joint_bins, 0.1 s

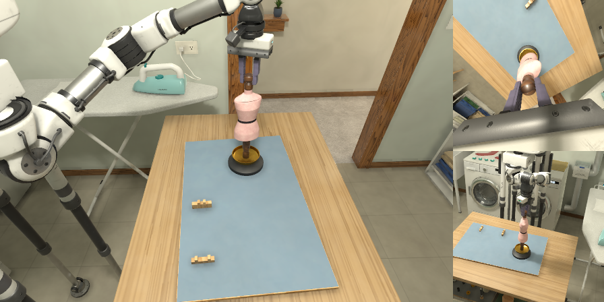R joints -67 109 74 68 78 111 101, 737 299 341, 0 1 -100, -96 29 0, 26. Torso joints 680. Base. Camera 728 -407 680, -6 75 -65, 100 7 -2

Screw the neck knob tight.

128 126 126 128 130 130 172 0 128 128 128 128
